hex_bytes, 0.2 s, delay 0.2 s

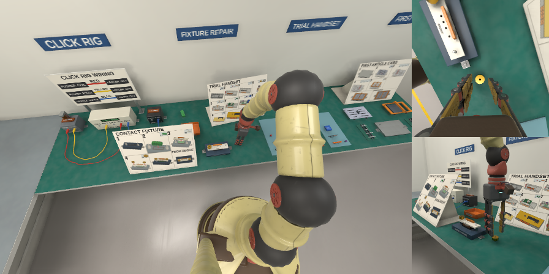R 217 887 488, 0 100 0, 14 0 99, 41. Base. Camera 939, 0 87 50, 100 0 0

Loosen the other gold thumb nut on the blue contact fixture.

8D777773E80D7F99A4AFD800800800
